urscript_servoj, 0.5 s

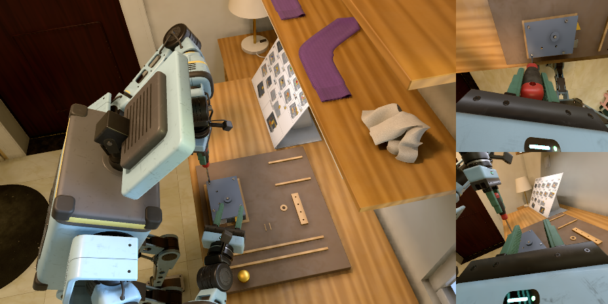R joints 93 71 -78 144 -143 2 -143, 388 -79 206, 33 94 -6, 94 -33 0, 46. L joints 151 37 -93 131 119 -86 75, 331 123 217, 0 0 -100, -30 -95 0, 33. Torso joints 359. Base. Camera 370 -632 1152, 3 63 -78, 99 -14 -7
servoj([1.6275, 1.2404, -1.3657, 2.5079, -2.4988, 0.0403, -2.4985]) # right
rq_move(148) # right
servoj([2.6382, 0.6521, -1.6265, 2.2888, 2.0720, -1.5049, 1.3038]) # left
rq_move(179) # left
set_torso([0.359])
set_base([0.000, 0.000, 0.0000])

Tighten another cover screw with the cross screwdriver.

servoj([1.6318, 1.2405, -1.3664, 2.5088, -2.4971, 0.0418, -2.4975]) # right
servoj([2.6849, 0.6539, -1.6879, 2.2987, 2.0780, -1.4568, 1.8679]) # left
rq_move(208) # left
set_torso([0.358])
